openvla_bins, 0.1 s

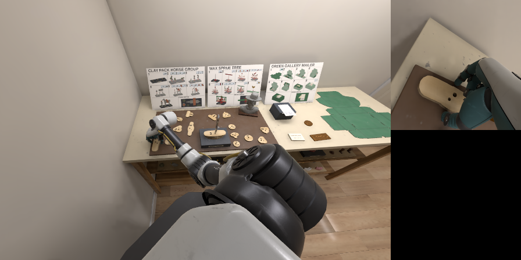R -244 74 809, 0 64 77, -100 -7 6, 34, tips 15 13 124, 15 81 125, 6 44 74, -10 40 66, -22 39 59. Base. Head -45 50. Camera 694, 0 -64 -77

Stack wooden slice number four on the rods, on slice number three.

128 128 128 128 128 128 70 128 132 128 128 124 128 128 128 128 128 128 128 128 128 128 128 128 128 128 128
